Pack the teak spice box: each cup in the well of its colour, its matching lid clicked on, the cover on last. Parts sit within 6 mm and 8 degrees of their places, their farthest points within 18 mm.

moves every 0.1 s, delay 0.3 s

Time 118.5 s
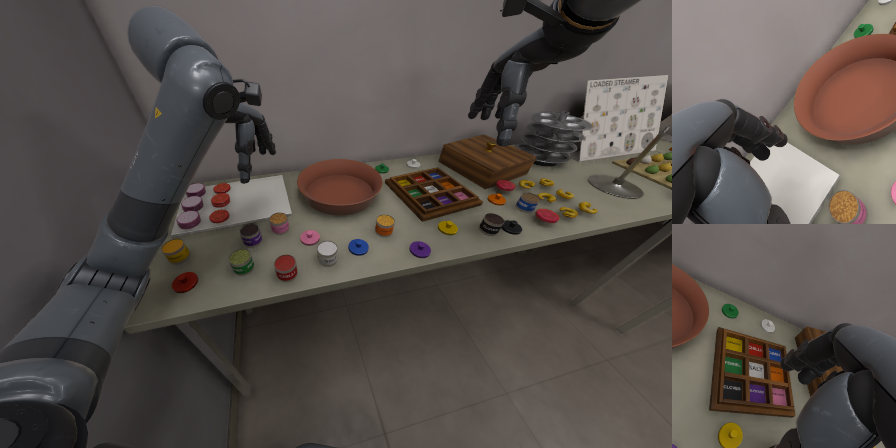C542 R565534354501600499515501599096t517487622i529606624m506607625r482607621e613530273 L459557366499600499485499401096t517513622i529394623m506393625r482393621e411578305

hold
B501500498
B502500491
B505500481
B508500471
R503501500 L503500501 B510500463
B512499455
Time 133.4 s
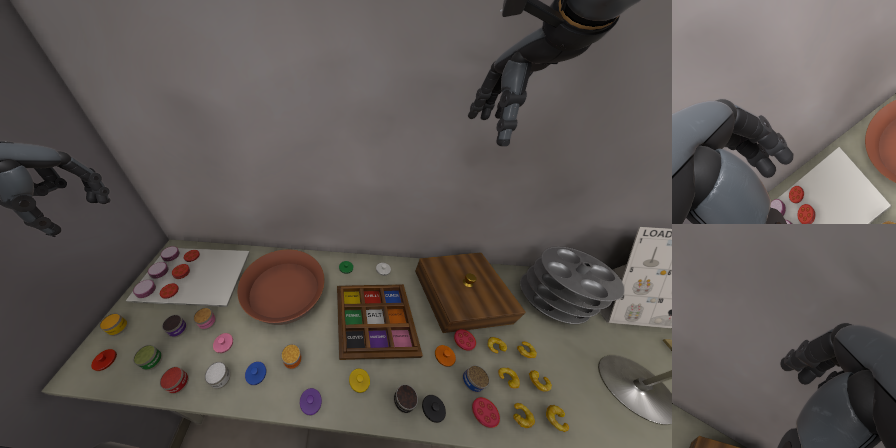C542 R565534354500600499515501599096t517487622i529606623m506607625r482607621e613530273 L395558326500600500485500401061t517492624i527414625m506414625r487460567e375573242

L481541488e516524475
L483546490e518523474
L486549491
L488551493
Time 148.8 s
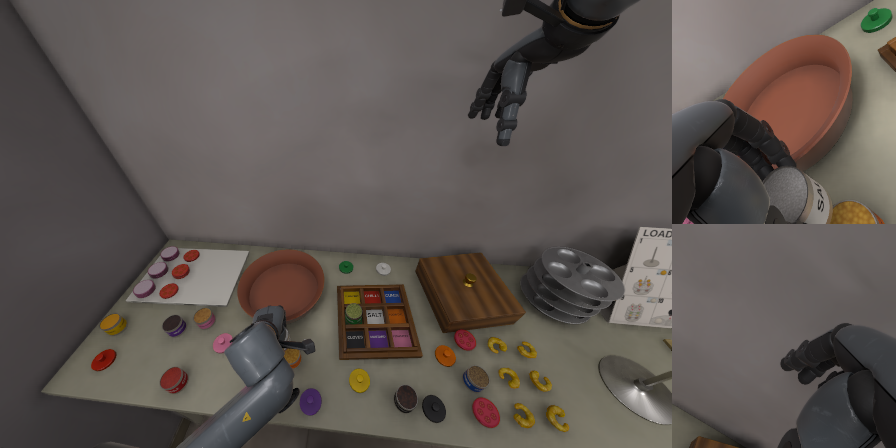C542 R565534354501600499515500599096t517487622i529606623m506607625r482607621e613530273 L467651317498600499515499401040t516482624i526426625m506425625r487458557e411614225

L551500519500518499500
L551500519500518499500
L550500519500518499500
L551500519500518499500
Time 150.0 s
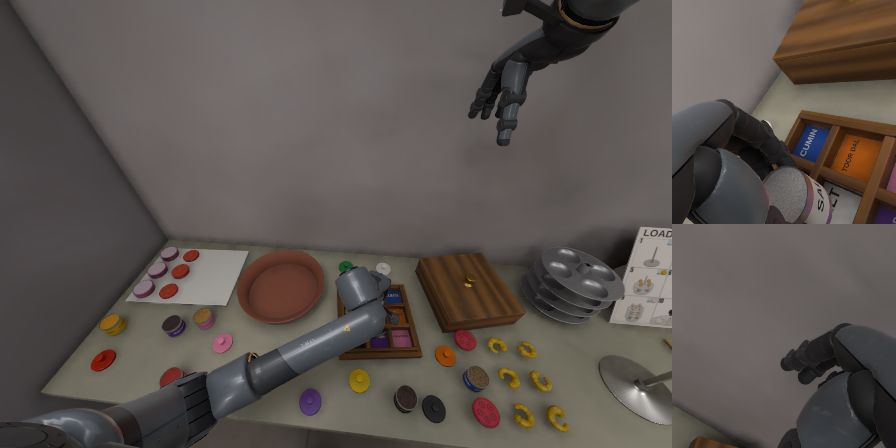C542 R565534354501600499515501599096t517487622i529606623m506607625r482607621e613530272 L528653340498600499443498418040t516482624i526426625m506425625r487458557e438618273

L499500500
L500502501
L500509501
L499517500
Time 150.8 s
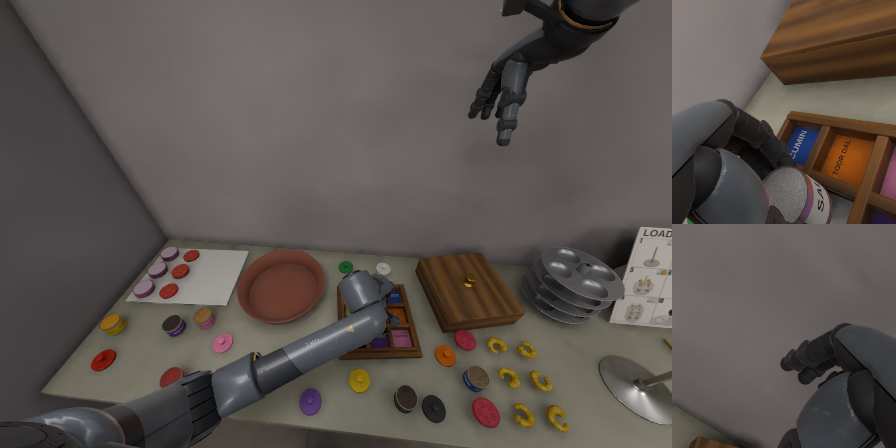C542 R565534354501600499515501599096t517487622i529606623m506607625r482607621e613530273 L529659340499600499442498419040t516482624i526426625m506425625r487458557e440618274

L500508499t501494499i500503499m500503499r500499500
L500505500t500501500i500499500m500499500r500501500
Lt500501500r500501501
L500501500t500501500i500498500m500498500
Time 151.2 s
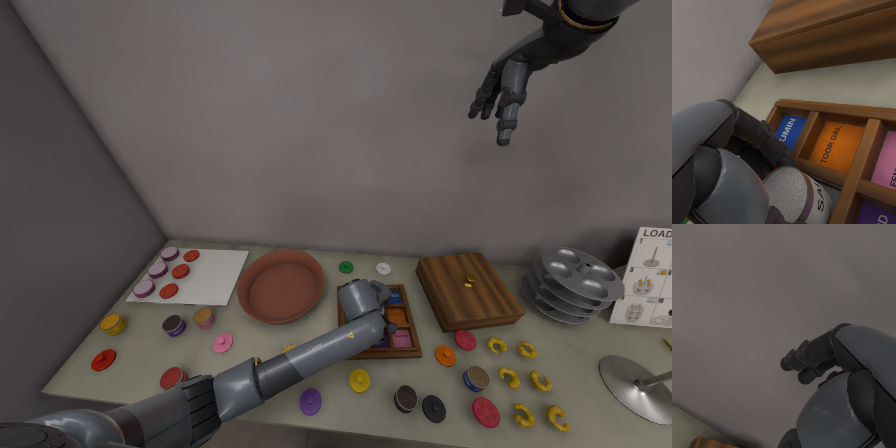C542 R565534354501600499515501599096t517487622i529606623m506607625r482607621e613530273 L529666340499600499442499419041t517483624i526426625m506425625r486457557e440619273

Lt500501500i500497500m500497500
Lt500505500i501494500m500494500r500500501
Lr500501505
Lm500497500r500502506
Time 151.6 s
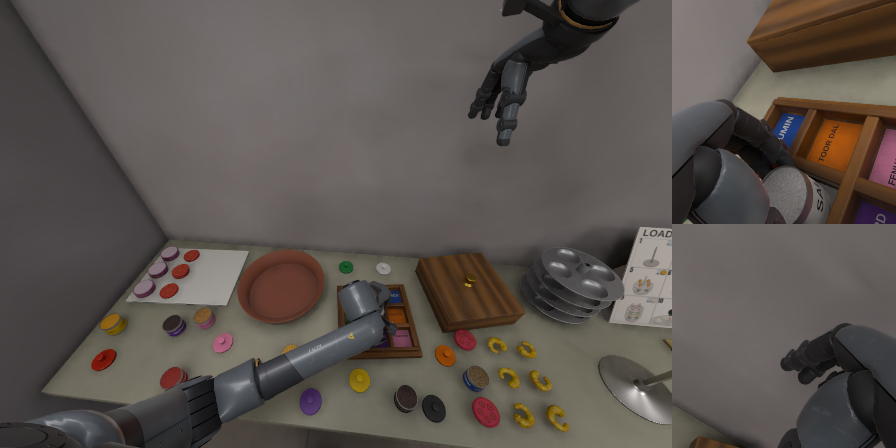C542 R565534354501600499515500599096t517487622i529606623m506607625r482607621e613530273 L529667341499600499442499419045t516485624i526424624m506423624r487458557e441619273

L500498500t501500500r500501506
L500491500r500500504
L499483501t500499500r500500503
L497477501
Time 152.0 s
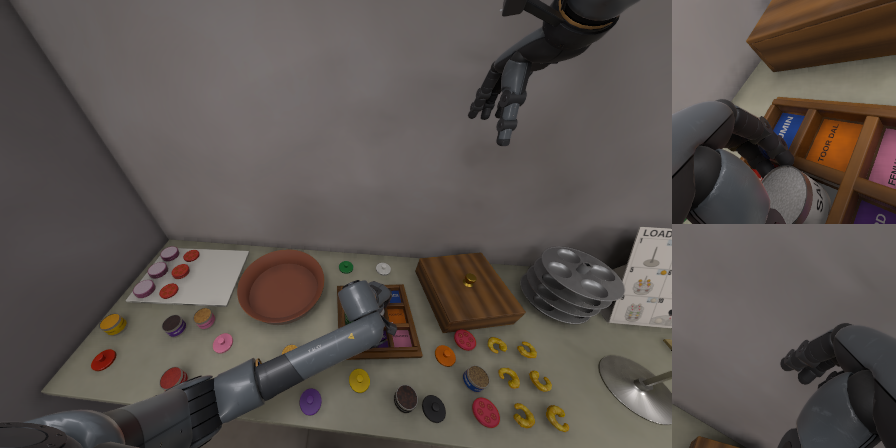C542 R565534354501600499515501599096t517487622i529606623m506607625r482607621e613530273 L529667341499600499442499419055t516489624i527418624m506418624r487460563e440619273

L494474500t500503500i500497500m500497500
L482479499t500504500i500496500m500496500
L468487498
L456493497e464497489
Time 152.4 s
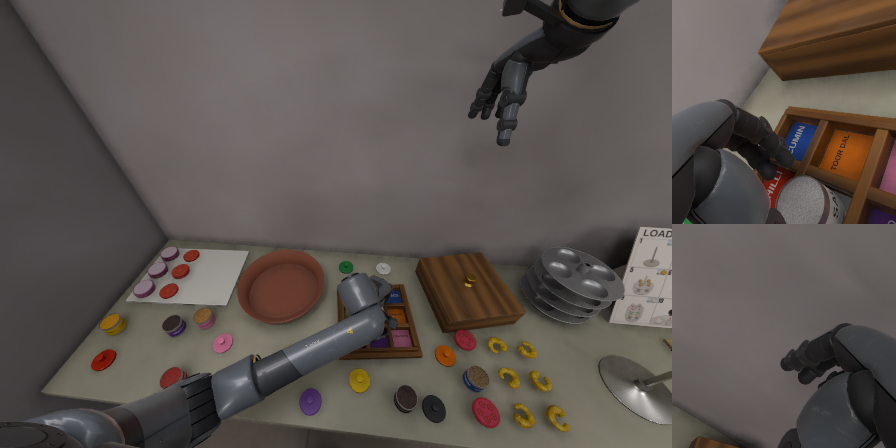C542 R565534354501600499515501599096t517487622i529606623m506607625r482607621e613530273 L529659341499600499442499419054t517489624i527418624m506418624r487460566e440618273

L449496497
L447499497
L447500497
L447500497
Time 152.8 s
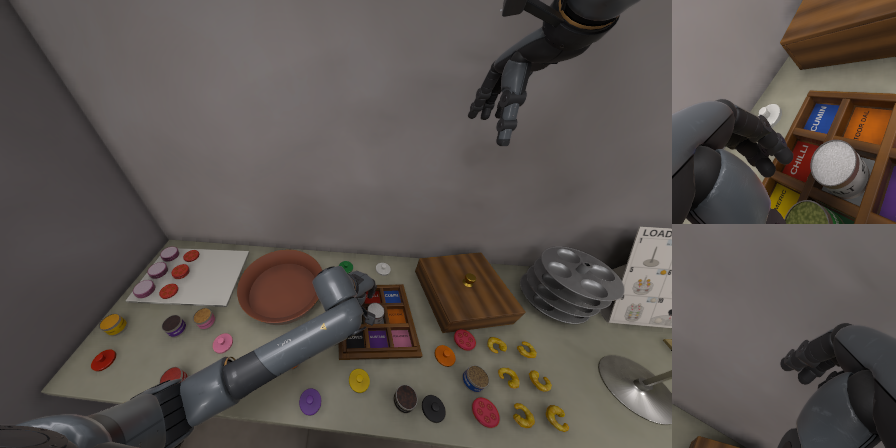C542 R565534354500600499515501599096t517487622i529606623m506607625r482607621e613530273 L514654340499600500442499419061t517492624i527415624m506414624r487460566e429618271

L447500497
L447500497
L447500497
L447500498
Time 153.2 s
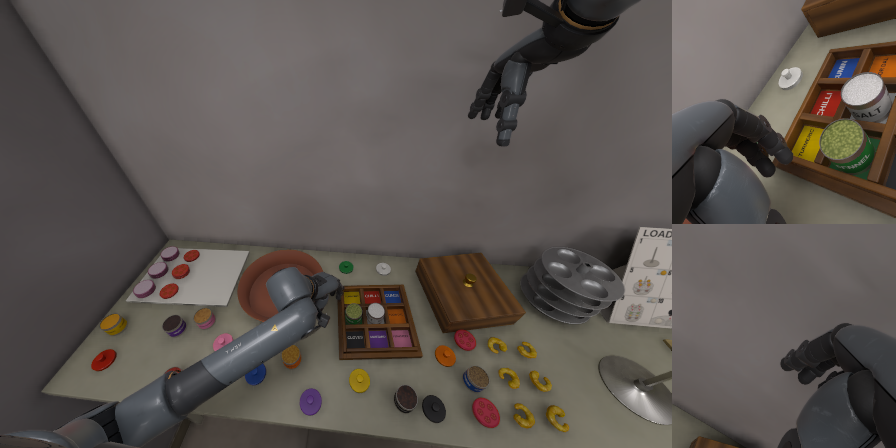C542 R565534354500600499515501599096t517487622i529606623m506607625r482607621e613530273 L490654339499600499442499419062t517492624i527415624m506414624r487460566e412614262

L447501498
L447500497
L447500497
L447500497
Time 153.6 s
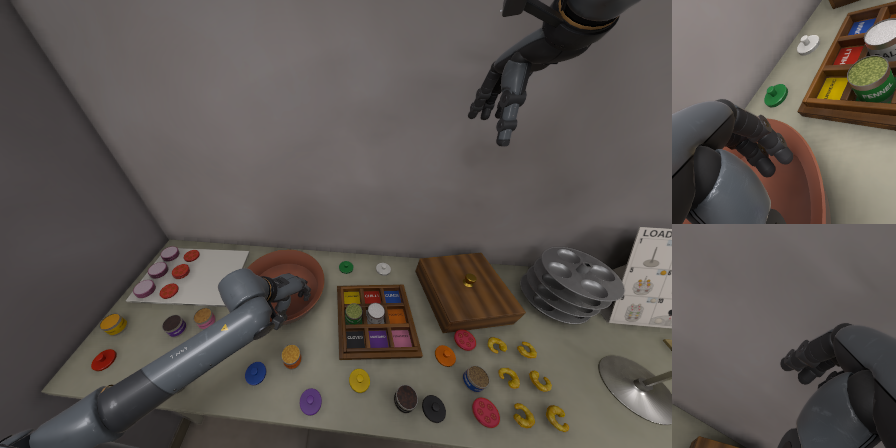C542 R565534354500600499515501599096t517487622i529606623m506607625r482607621e613530273 L467653338499600499442499419062t517492624i527415624m506414624r487460566e397605252

L447500497
L447500497
L447500497e481461491
L447500497
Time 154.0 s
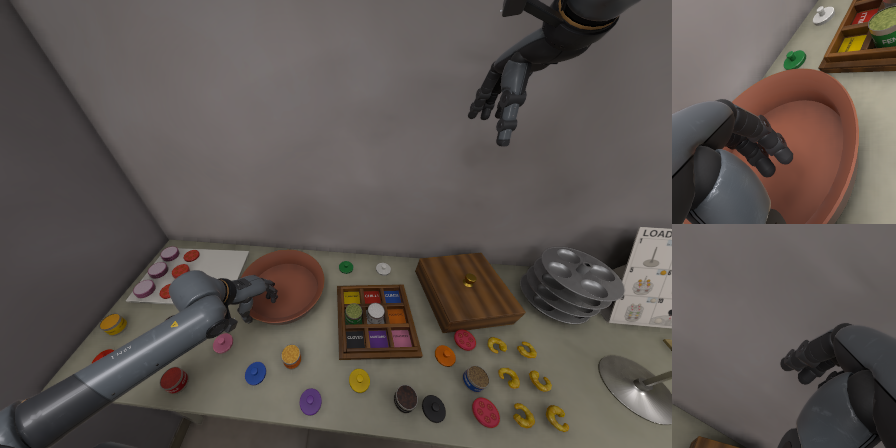C542 R565534354500600499515501599096t517487622i529606623m506607625r482607621e613530273 L444653337499600499442499419062t517492624i527415624m506414624r487460566e385592244

L447500497
L446501497
L446502497
L447503497
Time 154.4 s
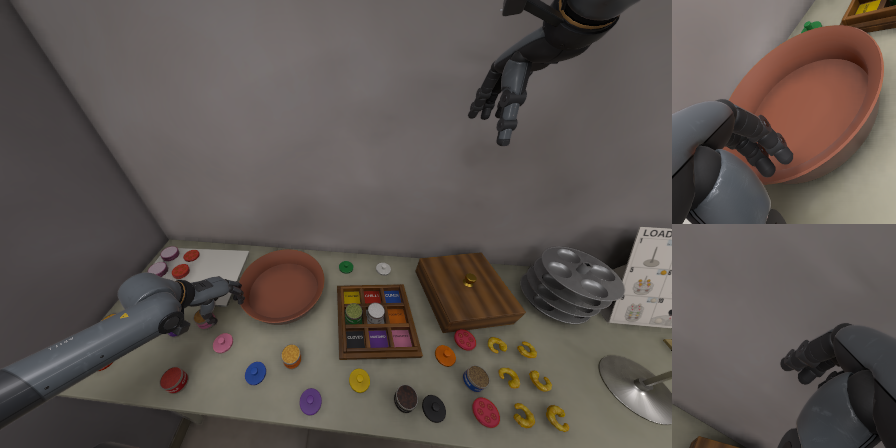C542 R565534354500600499515501599096t517487622i529606623m506607625r482607621e613530273 L420653335499600500442499419062t517492624i527415624m506414624r487460566e376575239

L448505497
L451508497
L458512497
L471515498500500500500
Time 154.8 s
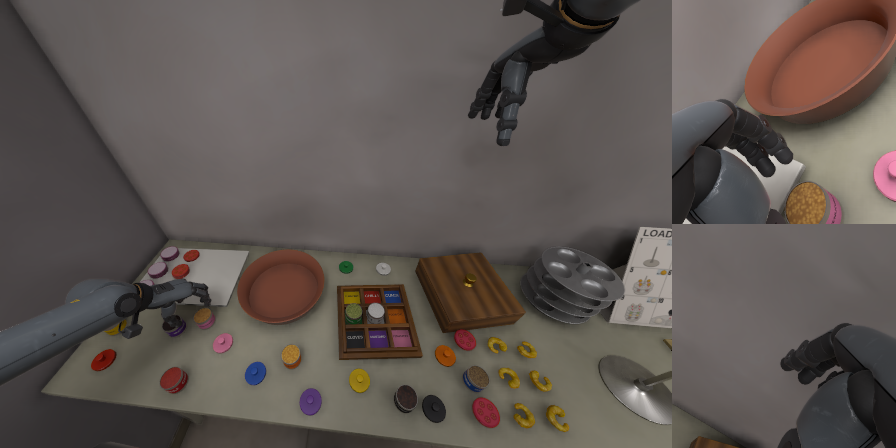C542 R565534354500600499515501599096t517487622i529606623m506607625r482607621e613530273 L397654334499600500442499418062t517492624i527415624m506414624r487460566e373564238

L484515499
L494510500
L499503500
hold
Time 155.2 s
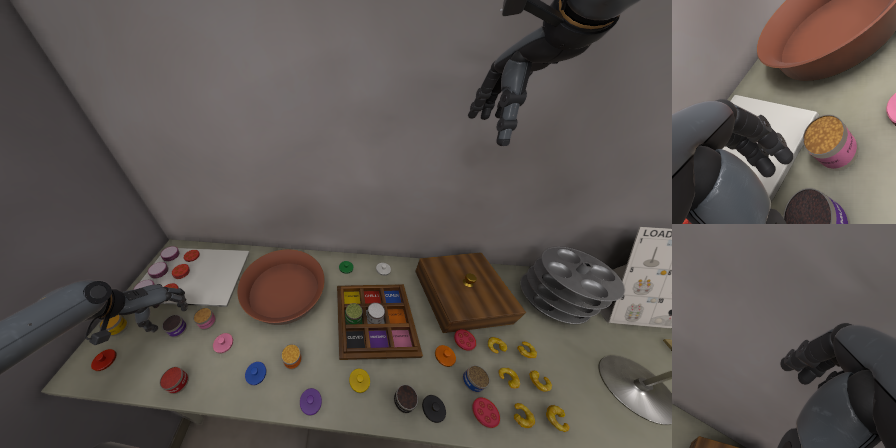C542 R565534354501600499515501599096t517487622i529606623m506607625r482607621e613530273 L381659333500600500443500418062t517492624i527415624m506414624r487460566e375569237

hold
L500508499t500497500i500503500m500503500
L500516499t500495500m500502500
L500518500t501487499i500506500m500506499r500500498
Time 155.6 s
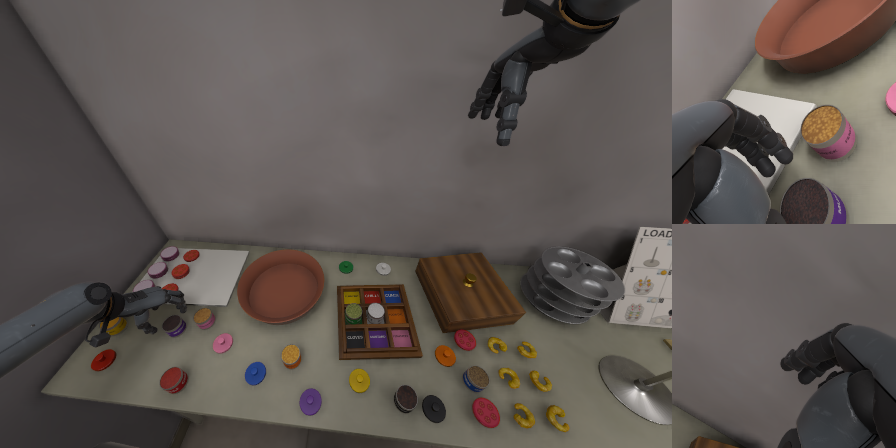C542 R565534354501600499515501599096t517487622i529606623m506607625r482607621e613530273 L380661333499600500443499418062t517492624i527415624m506414624r487460566e375571237

L500515500t500496500m500504500r500500501
L501510499t500496500i499508500m500508500r500500501
L500505500t500503500i500505500m500504500
Lt500502500i500501500m500505500
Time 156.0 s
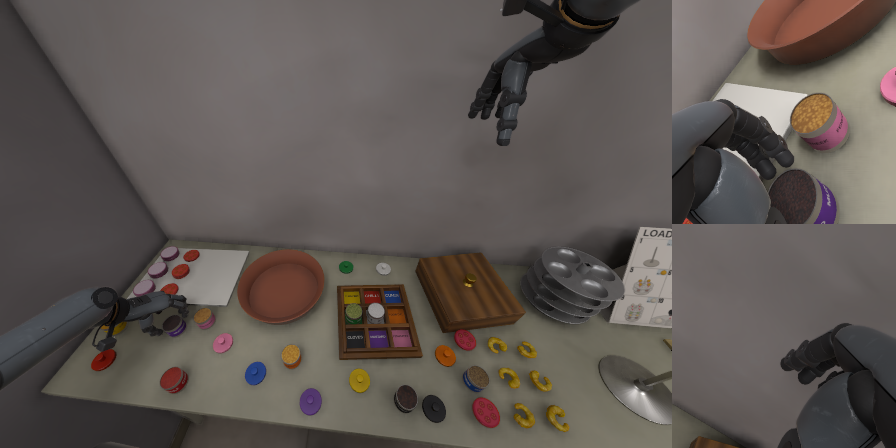C542 R565534354501600499515501599096t517487622i529606623m506607625r482607621e613530273 L380667333499600500443499418049t517484623i527419624m506418624r487460565e376575238

Li500498500m500505500
hold
Lt500490499i500505499m500503499r500500499
L500498499t501479497i499511499m500506498r500500497
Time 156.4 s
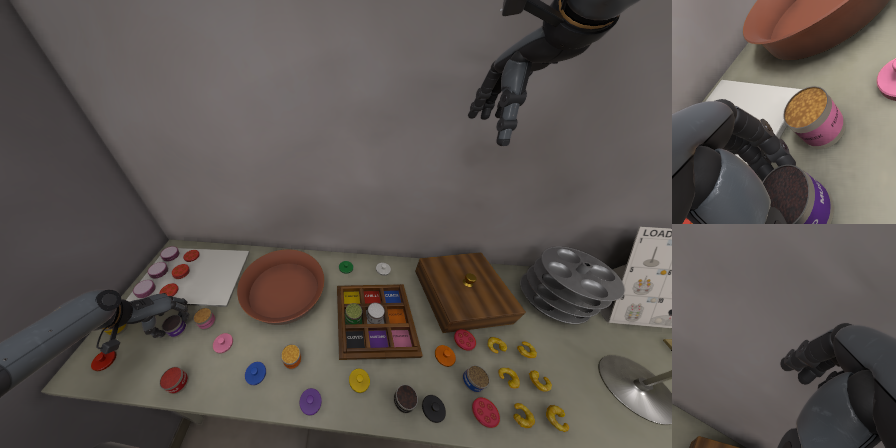C542 R565534354501600499515501599096t517487622i529606623m506607625r482607621e613530273 L380669333499600500443499418046t517486623i526423625m506424624r487460567e377577239

L501490500t502472495i499514498m500510497
L503480501t502475494m500511496r500500497
L510471500t502474494i499514497m500514496r500500497
L519466499500501500500r500500497
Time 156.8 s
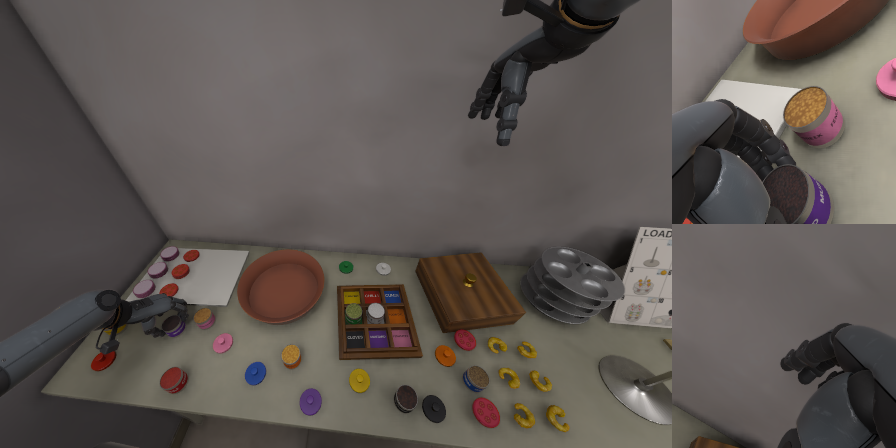C542 R565534354501600499515501599096t517487622i529606623m506607625r482607621e613530273 L380668333499600500443499418041t517483623i526425624m506425624r487460565e377577239

L530469498500502500500r500500497e494473495
L539475497500502500500r500500497e495474499
L546483497500502500500e497481503
L551488498500503499500t503474494r500499498e498488506
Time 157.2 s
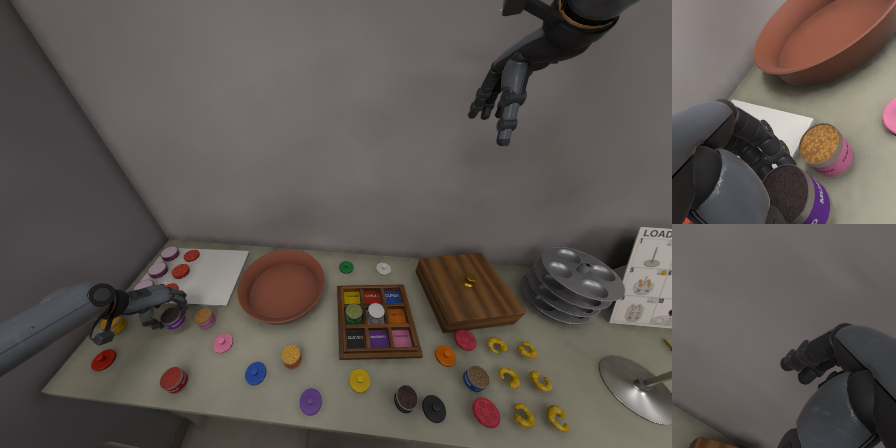C542 R565534354501600499515501599096t517487622i529606623m506607625r482607621e613530273 L386656333499600500442499419040t516482624i526425624m506426624r487460561e375569236

L554492497500503499500e499496507
L556495497500503500500e501509507
L556498496500503500500r500499499
L556499496500503499500
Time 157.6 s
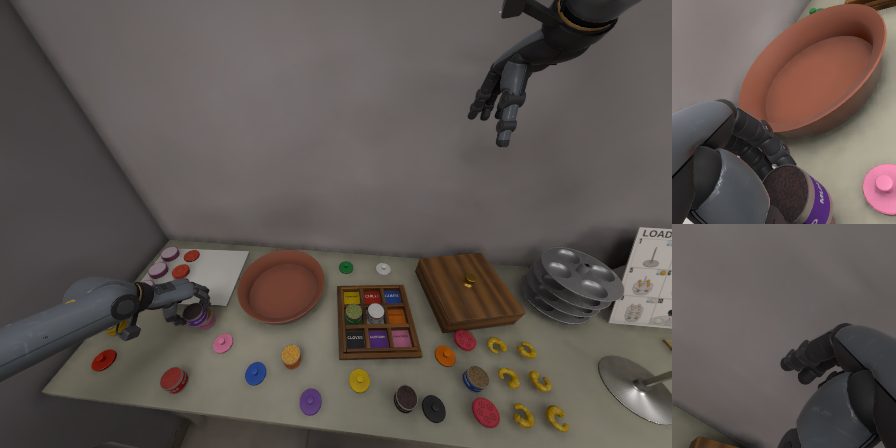C542 R565534354501600499515501599096t517487622i529606623m506607625r482607621e613530273 L407649332499600500439499421040t516482624i526425624m506426624r487459558e373560237

L555500497500503499500
L556500497500503500500
L556500497501503500500
L555499497501503499500
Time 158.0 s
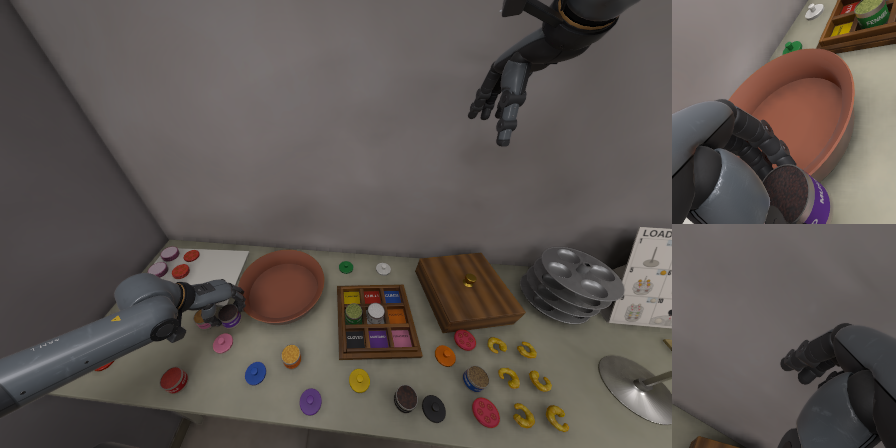C542 R565534354501600499515501599096t517487622i529606623m506607625r482607621e613530273 L431649330499600499435499424040t516482624i526425624m506426624r487458557e374567239

L555499497500503499500
L556500496500503500500
L556500496500503500500
L555500497500503499500
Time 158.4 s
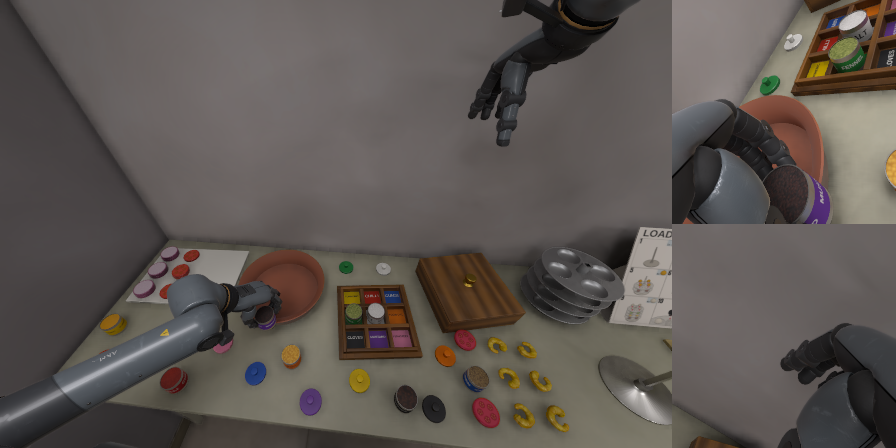C542 R565534354501600499515501599096t517487622i529606623m506607625r482607621e613530273 L455649329499600500432499427040t516482624i526425624m506426624r487458557e380584244

L555499497500503499500
L555500496500503500500
L556500496500503500500
L555500497500503500500
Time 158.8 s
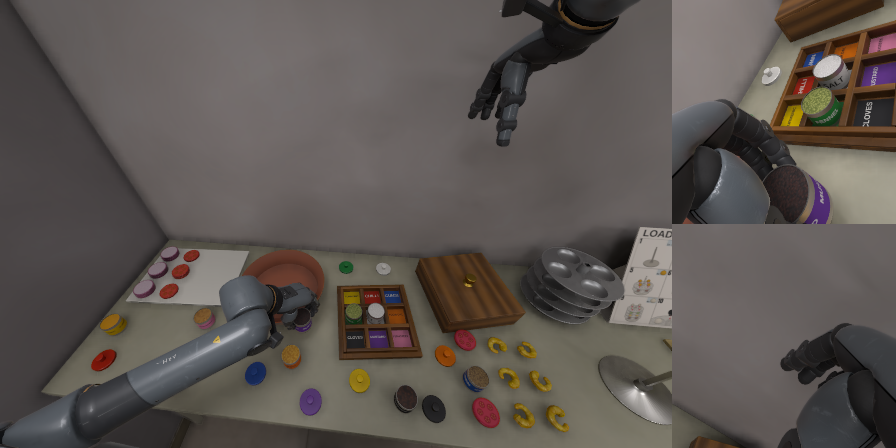C542 R565534354501600499515501599096t517487622i529606623m506607625r482607621e613530273 L480649327499600499428499430040t516482624i526425624m506426624r487458557e391600253

L555500497500503499500
L555502496500503499500
L552504496
L546506497500502500500
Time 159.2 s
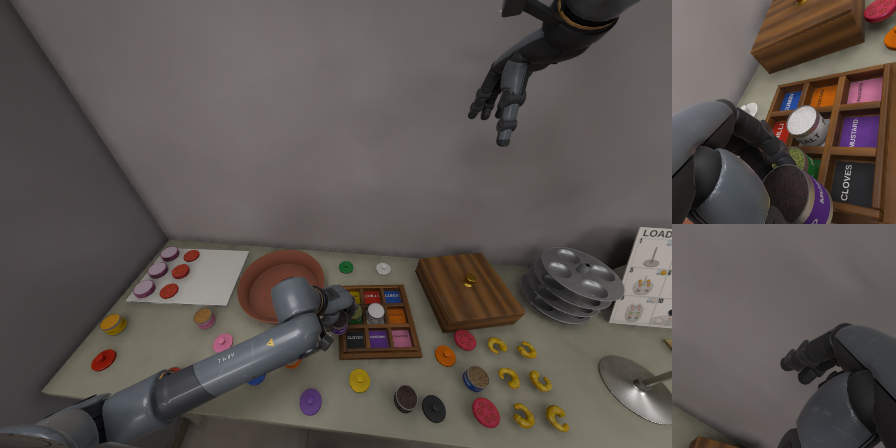C542 R565534354501600499515501599096t517487622i529606623m506607625r482607621e613530273 L504649326499600499425498434040t516482624i526425624m506426624r487458557e408611264

L535509498
L522510498501502499500
L509507499
L502502499
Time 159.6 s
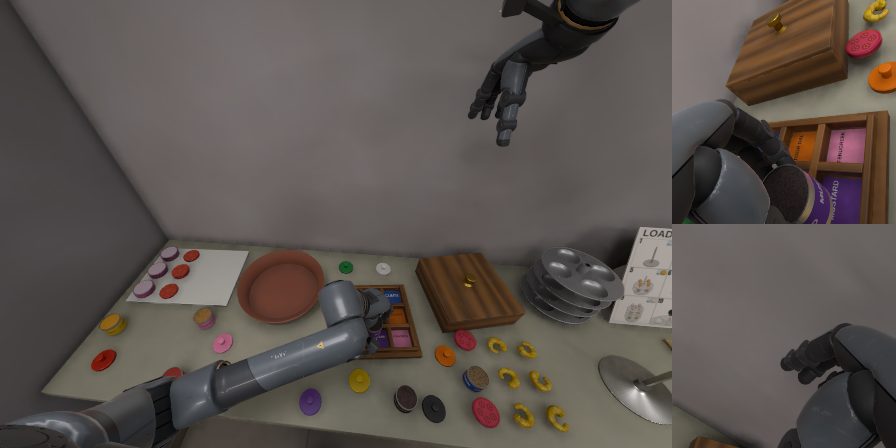C542 R565534354501600499515501599096t517487622i529606623m506607625r482607621e613530273 L526652324498600499423498436040t516482624i526425624m506426624r487458557e425616272

hold
Lt504474493r500499499
L500501500
L500509501
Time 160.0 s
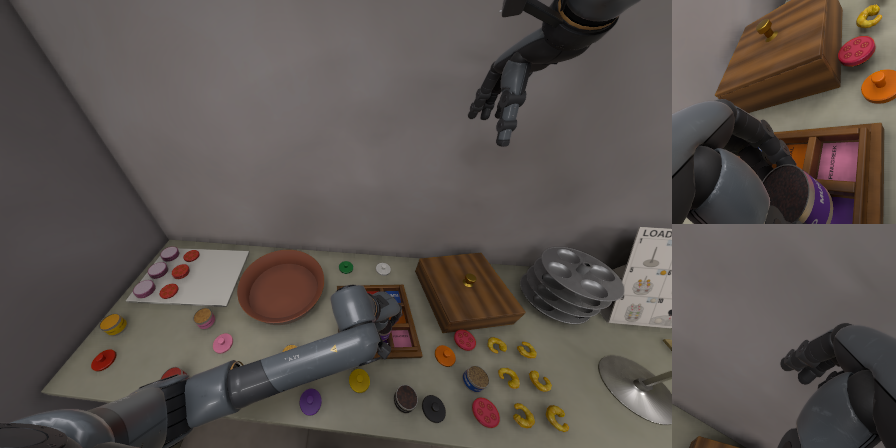C542 R565534354501600499515501599096t517487622i529606623m506607625r482607621e613530273 L530654324499600500422499437040t516482624i526425624m506426624r487458557e430617273

L499518501499500500500
L499521500
L499520500
L500517500
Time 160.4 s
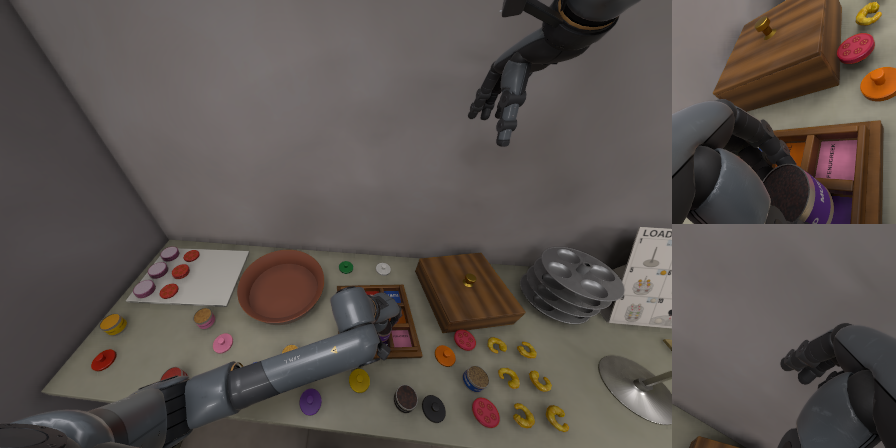C542 R565534354500600499515501599096t517487622i529606623m506607625r482607621e613530273 L530657324499600500422499437040t518482623i526425624m506426624r486457556e430617272

L500513499t502480496i499511498m500510497
L500508499t501493499i500504499m500503499
L500504500t500501500i500499500m500499500
Lt500501500i500499500
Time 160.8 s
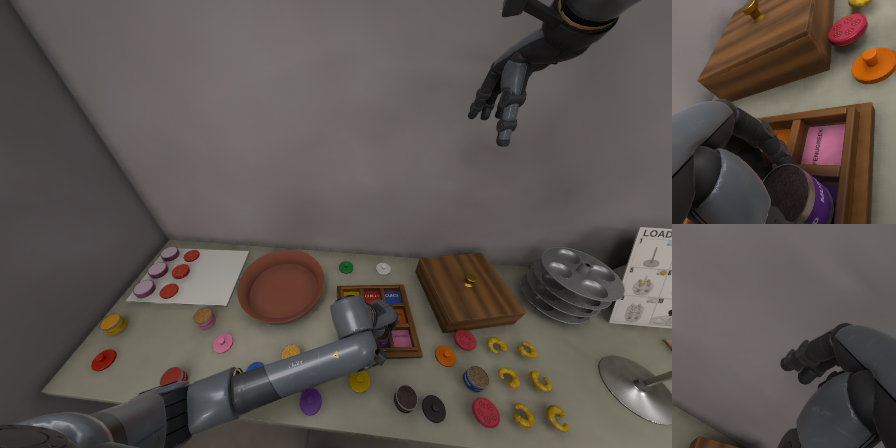C542 R565534354501600499515501599096t517487622i529606623m506607625r482607621e613530273 L529665324499600499422499437040t518482623i526425624m506426624r486457556e430618271

Lt500501500i500498500m500498500
Lt500501500i500498500m500498500
Lt500505500i501494500m500494500r500501502
Lr500501505
Lt499503500i500497500r500503506
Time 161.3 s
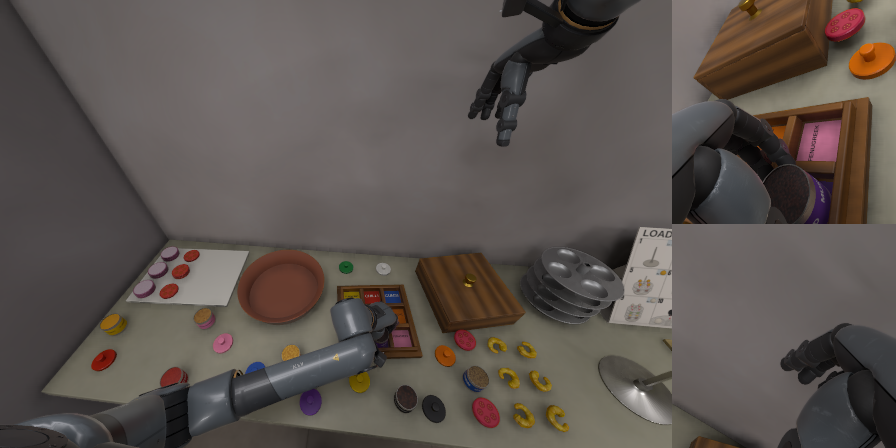C542 R565534354501600499515501599096t517487622i529606623m506607625r482607621e613530273 L529667324499600499422499437045t518485623i526423624m506424624r486457556e431618270

L500498500t499500500r500502506
L500492500r500501505
L499484500r500500504
L498477500
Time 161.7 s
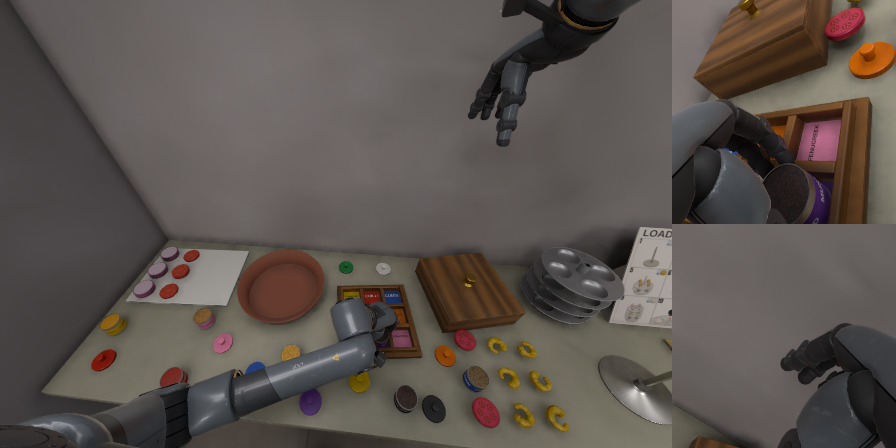C542 R565534354501600499515501599096t517487622i529606623m506607625r482607621e613530273 L529667324499600499422499437055t517489623i527418624m506419624r487460562e431618270

L495475499t500502500i500497500m500497500
L486479497t500504500i500496500m500496500
L474486495
L463492492500501500500
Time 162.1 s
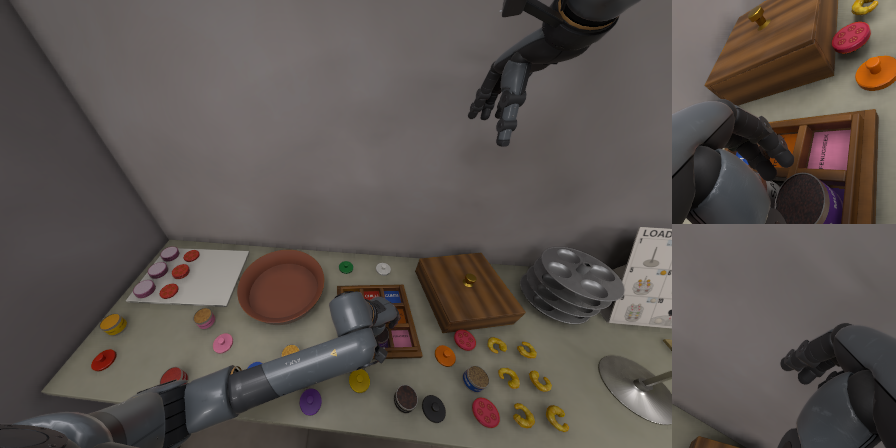C542 R565534354501600499515501599096t517487622i529606623m506607625r482607621e613530273 L529660324499600499422499437054t517489623i527418624m506418624r487460566e430618271

L455496490500502500500
L451498490
L450500490500501500500
L451501490500501501500
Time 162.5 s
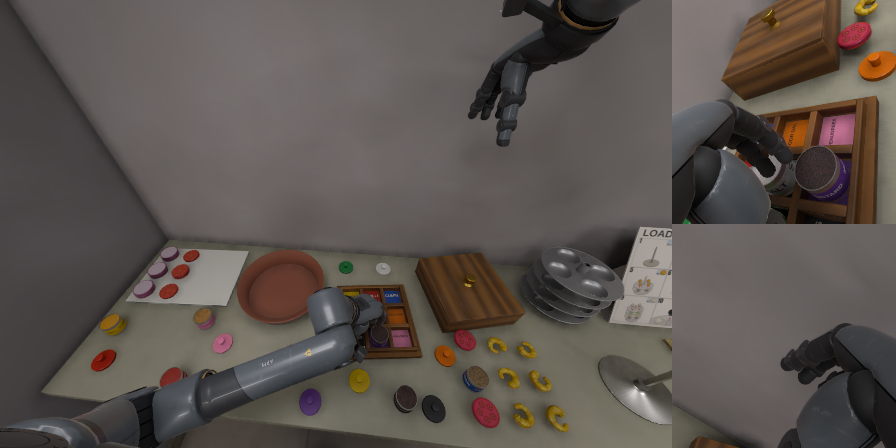C542 R565534354500600499515501599096t517487622i529606623m506607625r482607621e613530272 L516654321500600499422499438061t517492623i527415624m506415624r487460566e420616268

L451502489499502501500
L451504490
L452506490500501500500
L456509491500501500500
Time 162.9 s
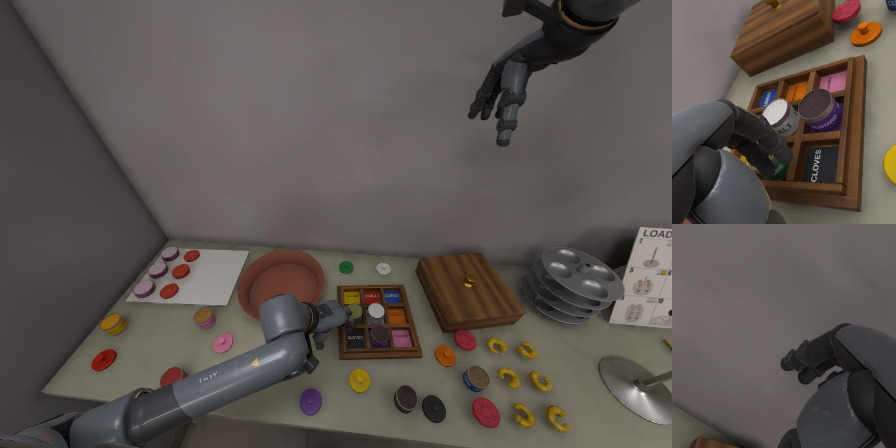C542 R565534354500600499515501599096t517487622i529606623m506607625r482607621e613530273 L495654317500600499420499440061t517492623i527414624m506415624r487460566e402608258

L462512492
L475514494500501500500
L486515497
L494510500
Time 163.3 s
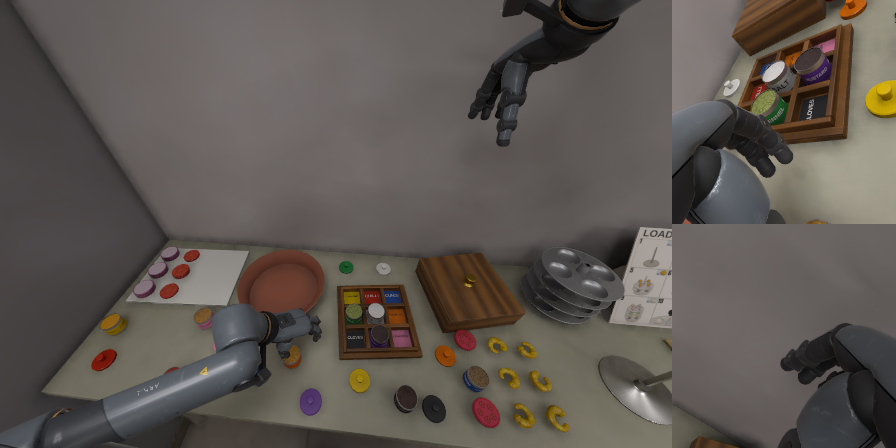C542 R565534354500600499515501599096t517487622i529606623m506607625r482607621e613530273 L475657313500600499419499441061t517492623i527414624m506415624r487460566e386594248

hold
hold
hold
L501507499t500497500i500501500
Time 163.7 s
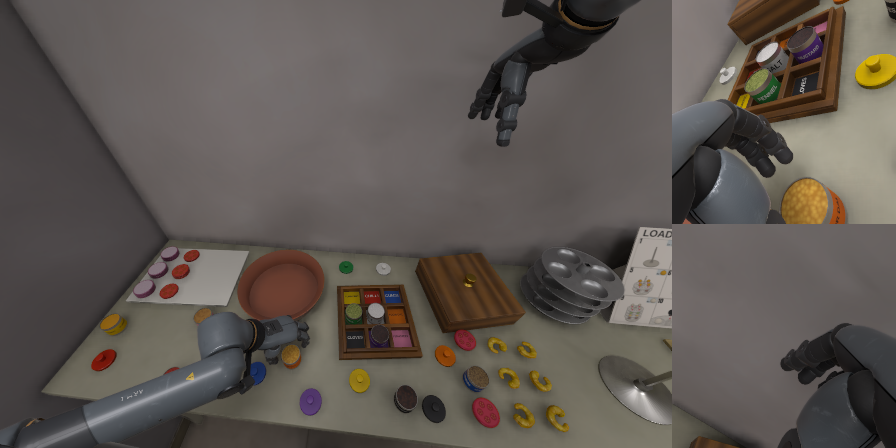C542 R565534354501600499515501599096t517487622i529606623m506607625r482607621e613530273 L469661312500600499419500442061t517492623i527414624m506415624r487460566e383589244

L501515499500500501500t500491500i500505500m500504500r500500499
L501518499t500497500i500503500m500502500r500500501
L500515500t500495500i500503500m500503500r500499500
L500510500t501488499i499507500m500507499r500500498
L500505500t500496500i500505500m500505500r500500501
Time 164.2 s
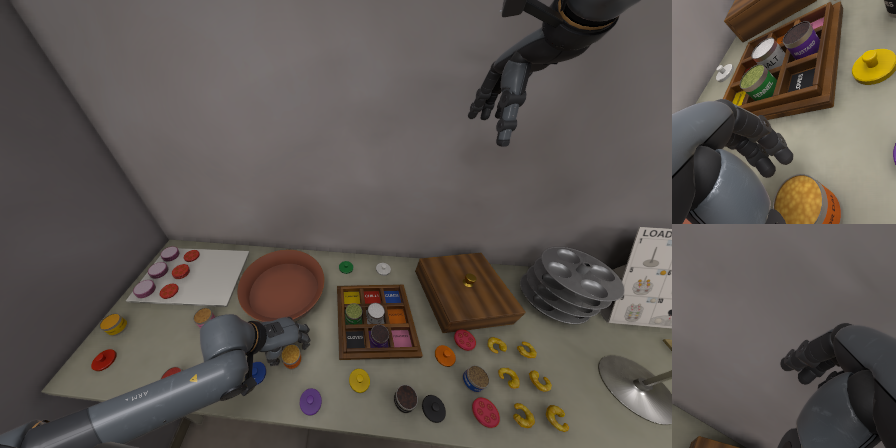C542 R565534354501600499515501599096t517487622i529606623m506607625r482607621e613530273 L469665312499600499419499442057t517489623i527416624m506415624r487460566e384591244

Lt500502500i500505500m500505500r500500501
Lt500497500i500502500m500501500r500500501
Lt501485498i500506500m500505499r500500498
Lt502475495i499510499m500509498r500500497
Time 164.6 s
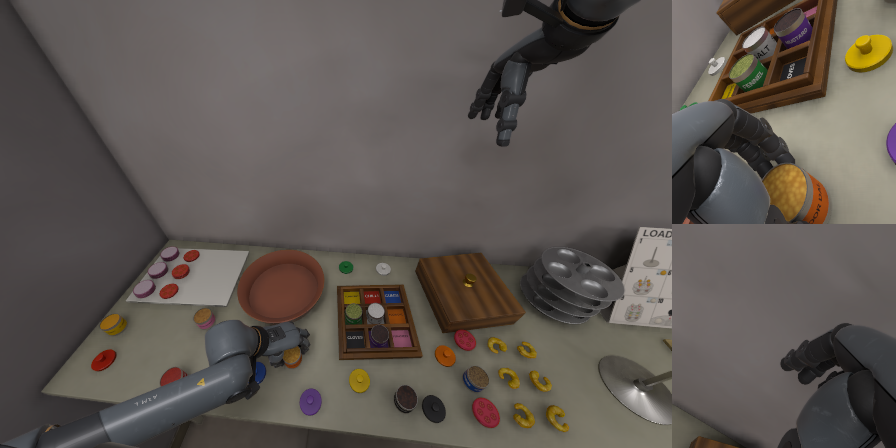C542 R565534354501600499515501599096t517487622i529606623m506607625r482607621e613530273 L469669311499600499419499442044t517481623i526422624m506421624r487460566e385593244

L500499500t502475494i499513498m500511497r500500497
L501492500t502475494i499515497m500514497r500500497
L503482501r500500497
L509475503i499515497r500500497
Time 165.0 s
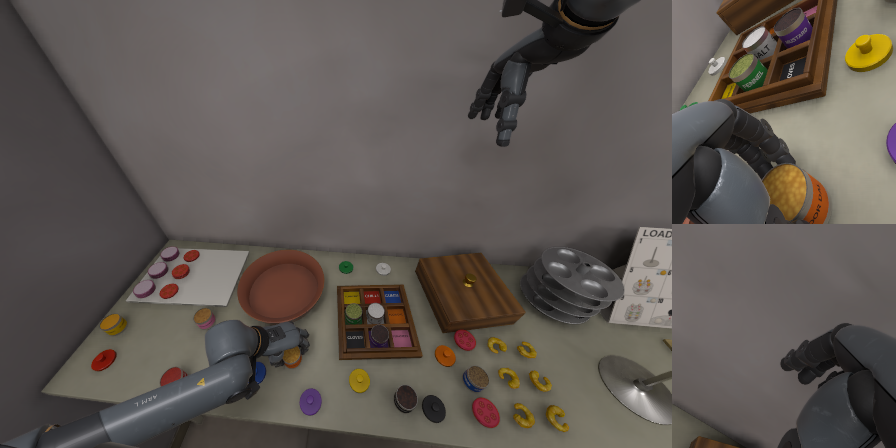C542 R565534354501600499515501599096t517487622i529606623m506607625r482607621e613530273 L469669312499600499419499442041t517480623i526423625m506422624r487460565e385593244

L516472506r500500497
L525474509
L533478512r500499497
L540484516
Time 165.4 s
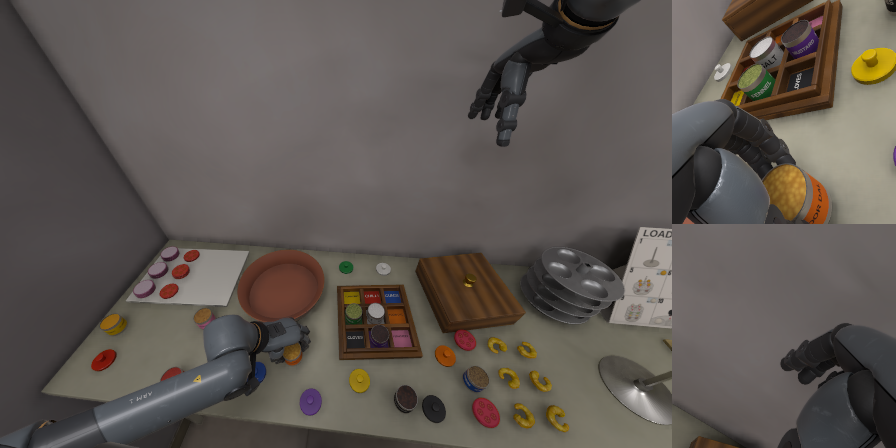C542 R565534354501600499515501599096t517487622i529606623m506607625r482607621e613530273 L471663312499600499419499442040t517480624i526424624m506423624r487460561e385592245

L545488518500499500500
L548492518r500499499
L548495518
L548497518
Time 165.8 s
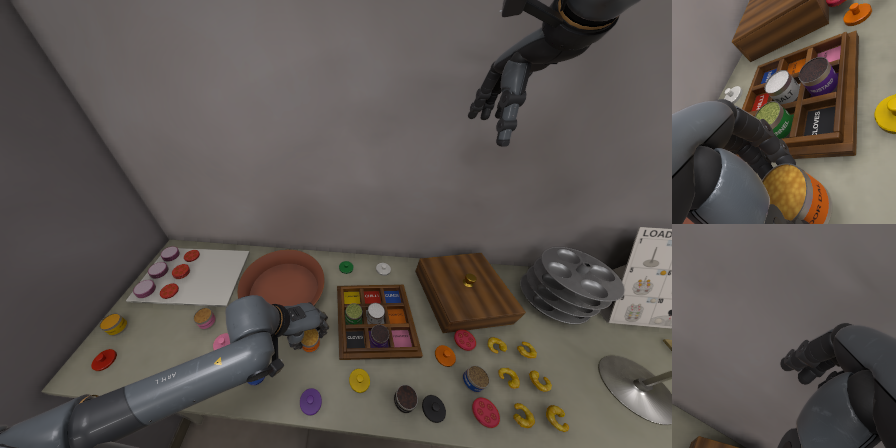C542 R565534354501600499515500599096t517487622i529606623m506607625r482607621e613530273 L484654317499600499419499442040t517480624i526424624m506423624r487459558e392600254

L548499518
L548499518
L548499518
L548500518501499499500
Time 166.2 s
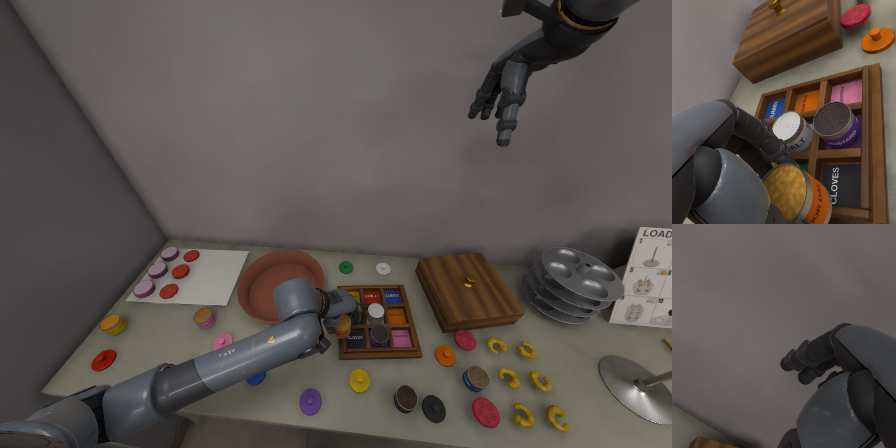C542 R565534354501600499515501599096t517487622i529606623m506607625r482607621e613530273 L505652325498600499419498441040t517480624i526424624m506423624r487458557e409610268

L548500518
L544500517
L539502515
L529505511
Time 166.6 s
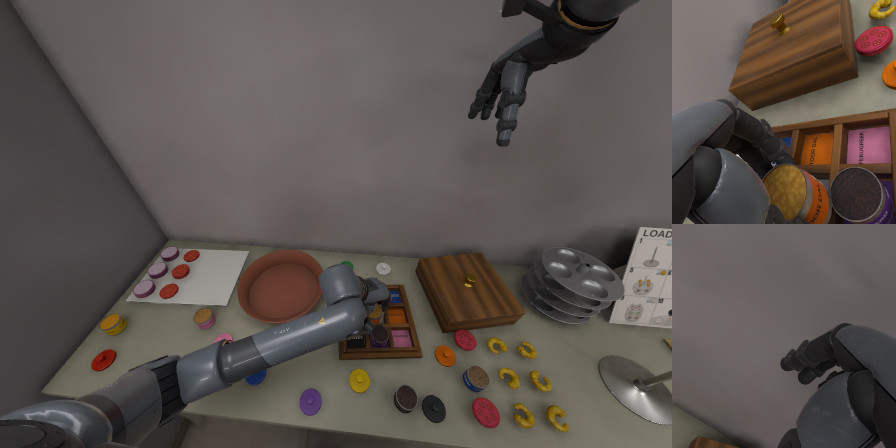C542 R565534354501600499515501599096t517487622i529606623m506607625r482607621e613530272 L527652333499600499420498441040t517480624i526424624m506423624r487458557e429613280

L519507508
L508505504
hold
hold
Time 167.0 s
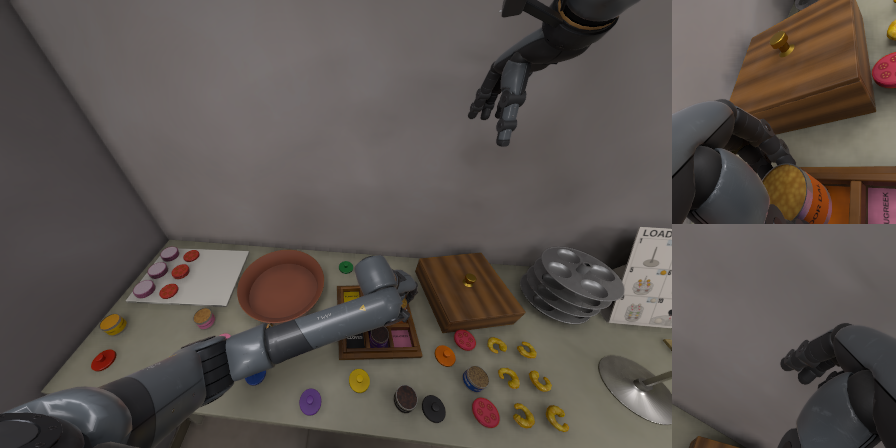C542 R565534354501600499515501599096t517487622i529606623m506607625r482607621e613530272 L544653340499600499420498440040t517480624i526424624m506423624r487458557e444611287

hold
hold
hold
L499509500e497497505
